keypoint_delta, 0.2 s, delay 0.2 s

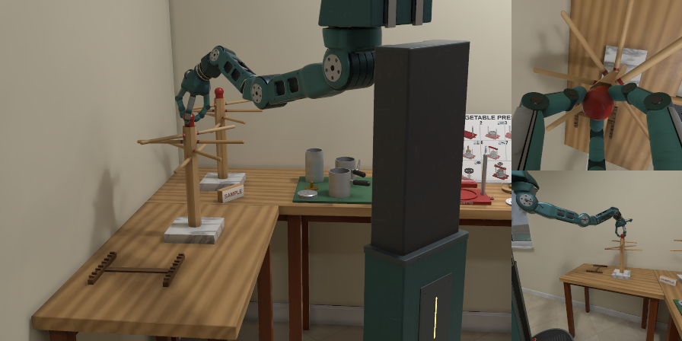R -229 371 2010, -29 94 19, 79 35 -50, 31, tips 0 -23 152, 21 12 151, -21 12 152. Base. Camera 778, -1 27 96, 100 3 0

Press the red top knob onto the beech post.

R501517500512505493488495508t500527485i468482479m533481477 B500500500
